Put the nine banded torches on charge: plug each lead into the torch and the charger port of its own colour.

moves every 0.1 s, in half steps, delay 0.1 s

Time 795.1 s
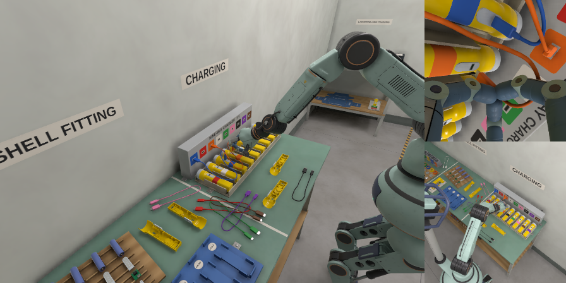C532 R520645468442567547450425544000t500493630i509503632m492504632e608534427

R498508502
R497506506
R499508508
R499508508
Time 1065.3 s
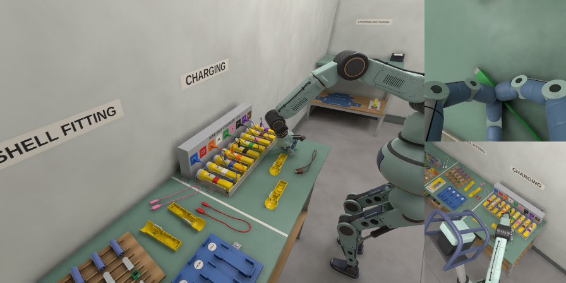C532 R597665487550583524425555464000t500494631i508503632m491503633e630555468

R500474500t500507496i488494491m513494491
R500472500t500507495i487494490m513494490
R500474500t500508495i486493489m514493489
R500478500
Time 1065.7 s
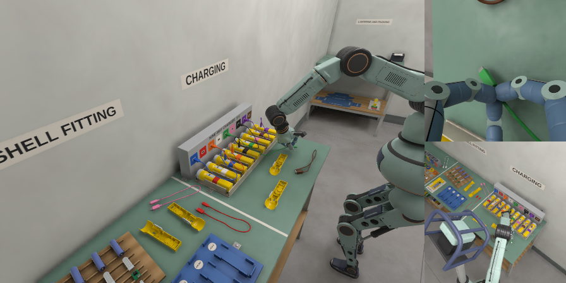C532 R597659487549583524425555464000t500494631i508504632m492503633e632550468

R500488500
hold
hold
R490478501497506508500
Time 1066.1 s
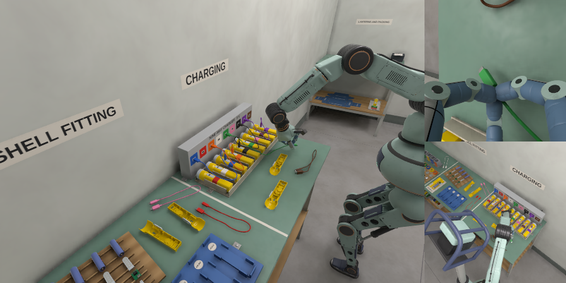C532 R597658487550583524425555464000t500494631i508504633m492504633e632549468

R482452502494512520500
R475436506491520529500
R469432507490526539500
R461434506492532545500
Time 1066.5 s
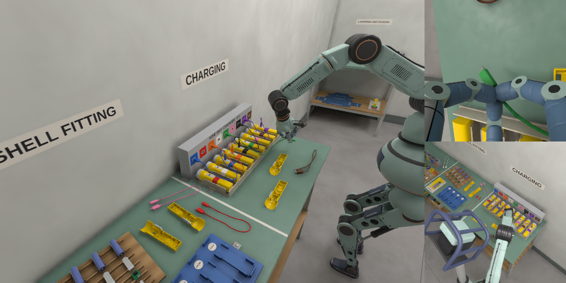C532 R592647487537592515413540471000t500494631i508504633m492504633e638540470

R453438506493534550500
R447450505495534550500
R441462506499534550500
R435476506505536549500
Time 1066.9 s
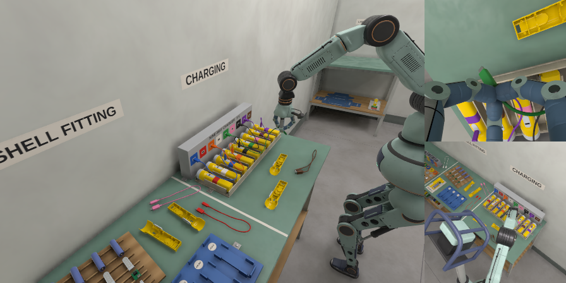C532 R579634488498600506400498498000t500494631i508504633m492504633e651524472

R433486506507536549500
R433492506510534547500
R435498504512532541500
R438500502513528537500
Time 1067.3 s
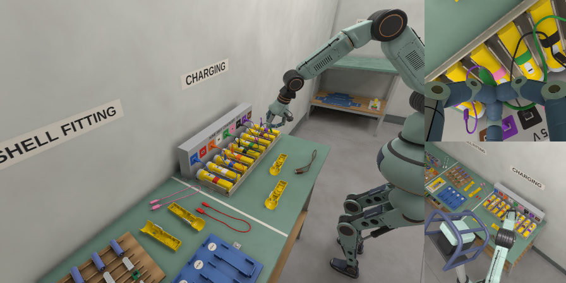C532 R565632490471594516407468520000t500494631i508504633m492504633e653522471

R444502501513522531500
R447502503511520527500
R443504503512520525500
R439514506512518521500
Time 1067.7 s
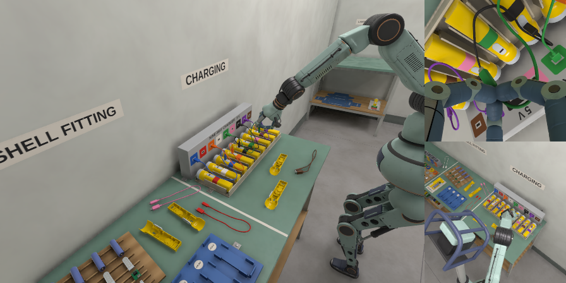C532 R551632491454583532424444533000t500494631i508504633m492504633e648526467

R439524510510514517500
R451538513507508511500
R466546515
R483538512
